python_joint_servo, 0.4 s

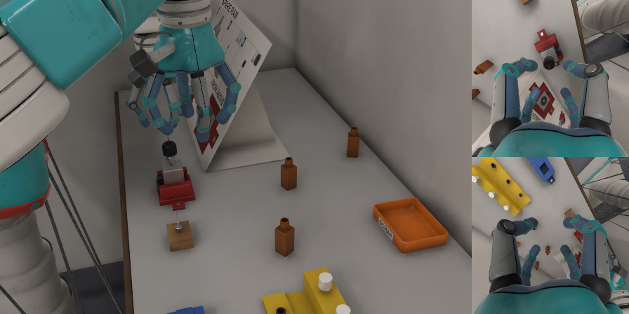R joints 99 96 -69 124 -61 99 142, 335 -348 289, 0 0 -100, 0 100 0, 56, tips 0 -35 123, 35 0 123, 0 35 123, -35 0 123. L joints 99 12 -68 93 -86 95 -65, 336 -80 173, 0 0 -100, -97 -25 0, 56, tips 0 35 123, 35 0 123, 0 -35 123, -35 0 123. Torso joints 379. Base. Camera 215 -899 573, 25 82 -52, 94 -32 -5
right.servo_j([1.730, 1.675, -1.197, 2.157, -1.073, 1.723, 2.483])
right.gripper.move(0.056)
right.move_thumb(0.000, -0.035, 0.123)
right.move_index(0.035, 0.000, 0.123)
right.move_middle(0.000, 0.035, 0.123)
right.move_ring(-0.035, 0.000, 0.123)
left.servo_j([1.723, 0.215, -1.179, 1.617, -1.501, 1.651, -1.141])
left.gripper.move(0.056)
left.move_thumb(0.000, 0.035, 0.123)
left.move_index(0.035, 0.000, 0.123)
left.move_middle(0.000, -0.035, 0.123)
left.move_ring(-0.035, 0.000, 0.123)
torso.move(0.379)
base.move(0.000, 0.000, 0.000)

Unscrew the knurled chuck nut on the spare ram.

right.servo_j([1.729, 1.673, -1.197, 2.154, -1.074, 1.723, 2.482])
right.gripper.move(0.034)
right.move_thumb(0.000, -0.023, 0.123)
right.move_index(0.023, 0.000, 0.123)
right.move_middle(0.000, 0.023, 0.123)
right.move_ring(-0.023, 0.000, 0.123)
left.servo_j([1.708, 0.212, -1.194, 1.617, -1.517, 1.638, -1.143])
left.gripper.move(0.046)
left.move_thumb(0.000, 0.030, 0.123)
left.move_index(0.030, 0.000, 0.123)
left.move_middle(0.000, -0.030, 0.123)
left.move_ring(-0.030, 0.000, 0.123)
